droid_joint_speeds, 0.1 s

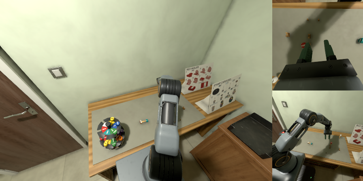R joints 32 50 75 -24 83 -35, 427 -319 151, -57 -12 -81, -21 98 0, 38. Torso joints 578. Base. Camera 18 135 764, 70 -27 -66, -37 -93 0

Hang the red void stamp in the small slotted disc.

[0.18, 0.63, -0.88, -0.33, 0.23, -0.53, 0.59, 0.000, 0.000, 0.000, 0.00]
